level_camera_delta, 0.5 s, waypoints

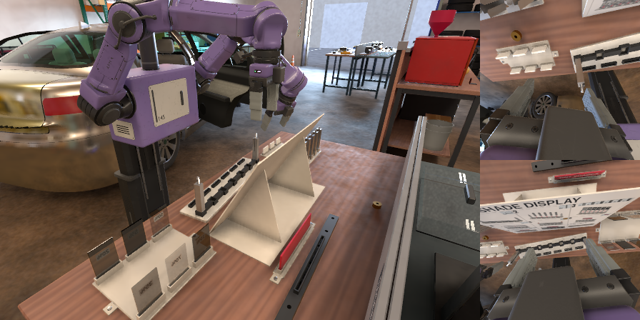R 65 199 693, 0 100 0, -48 0 -88, 94. L 137 355 1027, -26 91 31, -82 -4 -58, 94. Base. Camera 537, 0 45 89, 100 1 0

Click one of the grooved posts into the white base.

R500500500 L559490444479489480500
